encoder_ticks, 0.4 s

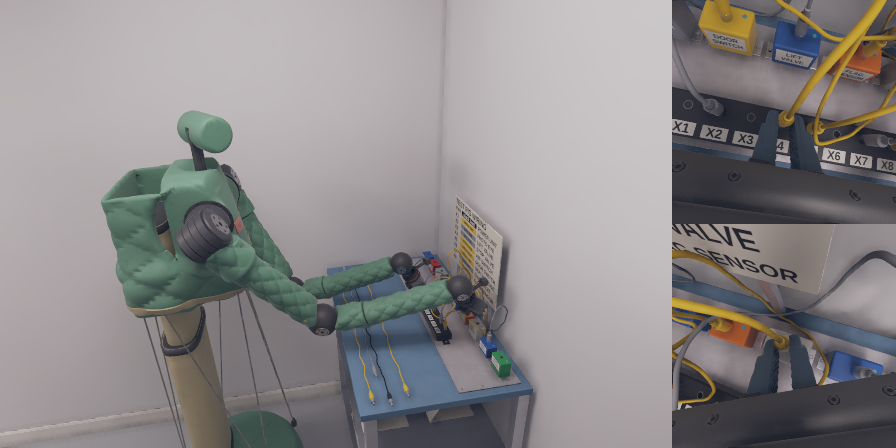R joints 35 -9 16 78 6 -84 -41, 989 -215 115, 49 29 -82, 50 -86 0, 13. L joints 22 -9 -19 91 -13 -81 19, 871 -19 85, 57 1 -82, 0 -100 -1, 14. Torso joints 906. Base. Camera 362 -1459 1135, 9 90 -42, 99 -13 -7
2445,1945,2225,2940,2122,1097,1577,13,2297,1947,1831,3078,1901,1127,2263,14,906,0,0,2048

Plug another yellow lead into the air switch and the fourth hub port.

2445,1945,2224,2939,2121,1099,1577,0,2296,1948,1831,3078,1901,1129,2263,0,906,0,0,2048
